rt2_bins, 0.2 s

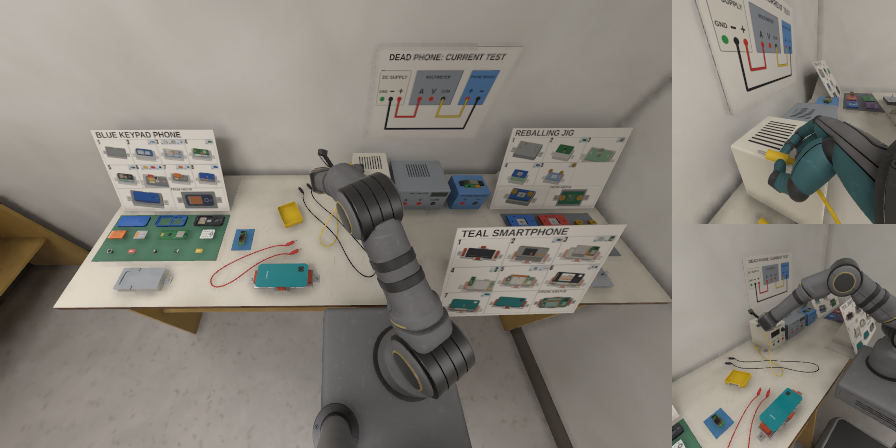R 648 99 170, 78 5 -63, 10 -99 5, 2, tips 14 28 90, 15 47 92, 5 38 53. Base. Camera 12 159 736, 57 0 -82, 0 -100 0

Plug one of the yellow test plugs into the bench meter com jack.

0 115 94 128 128 128 123 255 128 128 128 128 128 128 128 128 128 128 128 128
